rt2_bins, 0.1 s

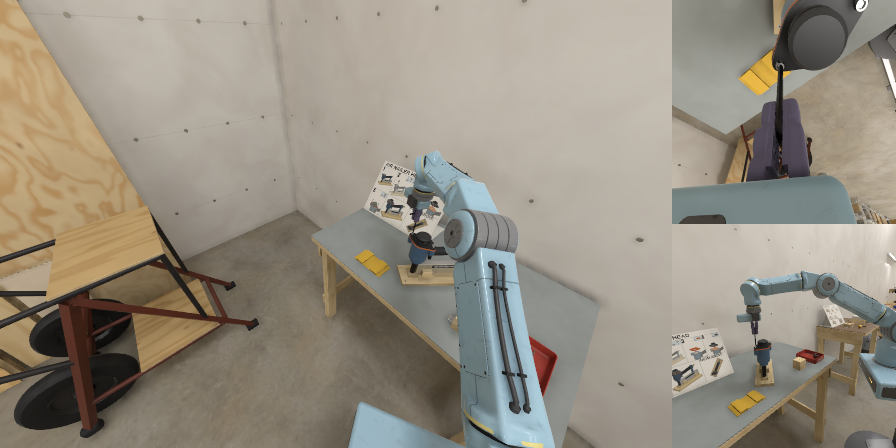R 719 163 1094, -1 0 -100, -83 -56 1, 4. Camera 20 214 1583, 73 27 -63, 34 -94 0

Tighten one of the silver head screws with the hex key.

0 128 128 127 129 128 134 255
